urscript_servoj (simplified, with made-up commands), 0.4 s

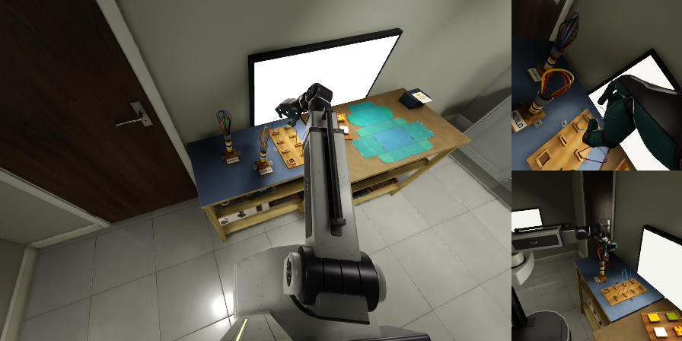R joints 10 97 51 28 -67 -53, 667 -15 292, 10 -3 -99, 79 61 6, 14, tips 17 24 104, 18 70 106, 6 36 87, -8 31 78, -18 32 70. Torso joints 705. Base. Camera 24 165 892, 55 -4 -84, -8 -100 0
servoj([0.1704, 1.6862, 0.051, 0.4887, -1.1653, -0.9306])
rq_move(217)
set_thumb([0.017, 0.024, 0.104])
set_index([0.018, 0.070, 0.106])
set_middle([0.006, 0.036, 0.087])
set_ring([-0.008, 0.031, 0.078])
set_little([-0.018, 0.032, 0.070])
set_torso([0.705])
set_base([0.000, 0.000, 0.0000])

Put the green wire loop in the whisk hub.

servoj([0.3440, 1.5628, 0.068, 0.6369, -1.0764, -0.8450])
set_thumb([0.017, 0.025, 0.104])
set_middle([0.006, 0.037, 0.087])
set_little([-0.018, 0.033, 0.071])
set_base([0.000, 0.000, -0.0001])
